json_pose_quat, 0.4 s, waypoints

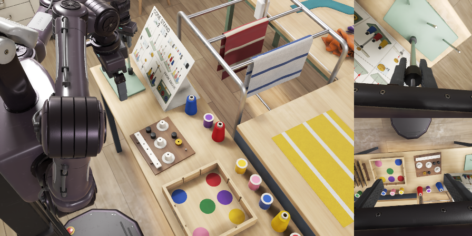R 282 5 621, 0 0 -100, 0 100 0, 110. L 509 563 216, 0 0 -100, -63 78 0, 23. Base. Camera 126 -639 1327, 28 52 -81, 88 -48 0
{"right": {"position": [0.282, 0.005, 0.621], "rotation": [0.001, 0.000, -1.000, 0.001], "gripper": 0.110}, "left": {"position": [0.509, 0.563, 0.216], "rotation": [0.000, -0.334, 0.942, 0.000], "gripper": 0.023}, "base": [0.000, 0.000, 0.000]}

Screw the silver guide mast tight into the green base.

{"right": {"position": [0.282, 0.006, 0.621]}, "left": {"position": [0.509, 0.564, 0.215], "rotation": [-0.001, 0.120, 0.993, -0.001], "gripper": 0.013}}
